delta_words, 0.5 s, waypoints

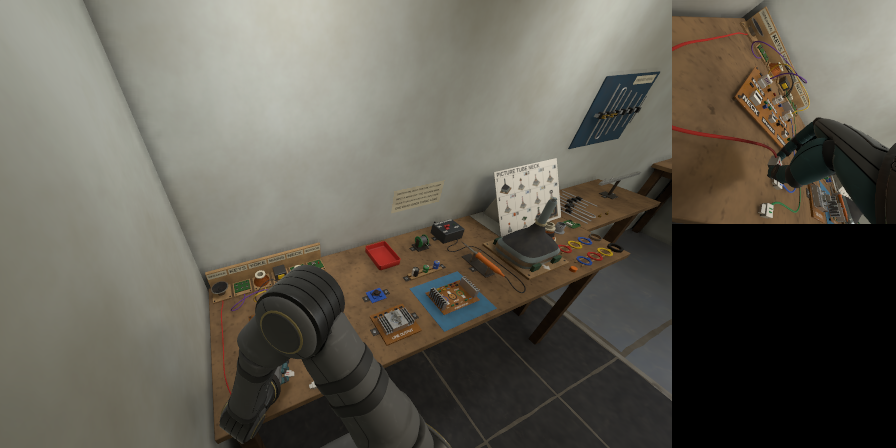R -130 721 329, 30 93 22, -7 -21 98, 3, tips 12 29 105, 13 51 106, 6 37 55. Base. Camera 1544, 0 59 81, 100 0 0

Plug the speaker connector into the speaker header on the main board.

R left 11 up 40 away 25 tipaway 12 cw 20 tipleft 26 close 3t501514496i502487496m500501498 B500500500
